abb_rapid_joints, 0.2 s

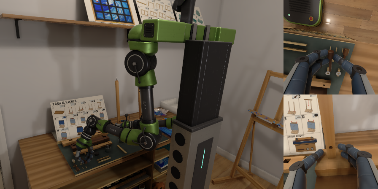R joints -29 -3 77 107 -12 -9, 592 17 85, 96 0 -28, 0 -100 -1, 39, tips 0 -27 146, 12 26 147, -12 33 146. L joints 27 -17 113 -36 -80 -112, 319 413 57, 0 -2 -100, -6 100 -2, 9, tips 0 14 145, 12 -15 146, -12 -10 146. Torso joints 673. Base. Camera -619 762 773, 75 -59 -29, -61 -79 6
T_ROB_R: MoveAbsJ [-29.3,-2.6,76.6,107.5,-12.1,-9.4], vmax, fine, tool0;
T_ROB_R: g_MoveTo 39.4;
T_ROB_R: Set_thumb [0.0,-27.0,145.7];
T_ROB_R: Set_index [11.5,26.1,146.5];
T_ROB_R: Set_middle [-11.5,33.0,146.5];
T_ROB_L: MoveAbsJ [27.4,-16.9,112.7,-35.7,-79.7,-112.5], vmax, fine, tool0;
T_ROB_L: g_MoveTo 9.5;
T_ROB_L: Set_thumb [0.0,13.9,144.9];
T_ROB_L: Set_index [11.5,-15.3,146.2];
T_ROB_L: Set_middle [-11.5,-10.0,146.5];
Set_torso [673.4];
Set_base [0.0,0.0,0.0];

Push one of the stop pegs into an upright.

T_ROB_R: MoveAbsJ [-32.9,-9.1,84.6,105.9,-8.2,-7.5], vmax, fine, tool0;
T_ROB_R: g_MoveTo 40.9;
T_ROB_R: Set_thumb [0.0,-27.1,145.7];
T_ROB_R: Set_index [11.5,26.4,146.5];
T_ROB_R: Set_middle [-11.5,34.8,146.3];
T_ROB_L: MoveAbsJ [19.3,-15.9,116.4,-32.5,-90.0,-109.5], vmax, fine, tool0;
T_ROB_L: g_MoveTo 0.0;
T_ROB_L: Set_thumb [0.0,7.6,142.8];
T_ROB_L: Set_index [11.5,-9.5,144.3];
T_ROB_L: Set_middle [-11.5,-4.3,144.4];
